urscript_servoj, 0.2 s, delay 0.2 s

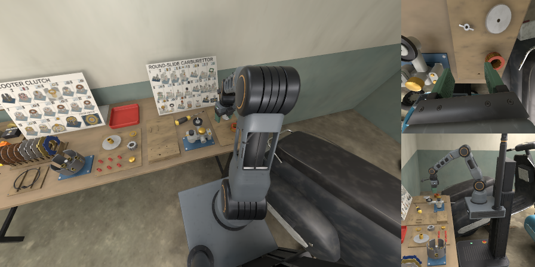R joints 17 20 109 1 50 -26, 468 -123 103, 1 2 -100, 14 -99 -1, 62. Torso joints 459. Base. Head -17 54. Camera 10 145 650, 57 -17 -80, -29 -96 0
servoj([0.3009, 0.3509, 1.9087, 0.0247, 0.8734, -0.4590])
rq_move(87)
set_torso([0.459])
set_base([0.000, 0.000, 0.0000])
set_head([-0.2949, 0.9346])

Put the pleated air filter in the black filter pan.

servoj([0.4761, 0.4371, 1.9151, 0.0222, 0.7727, -0.4784])
set_base([0.000, 0.000, -0.0002])
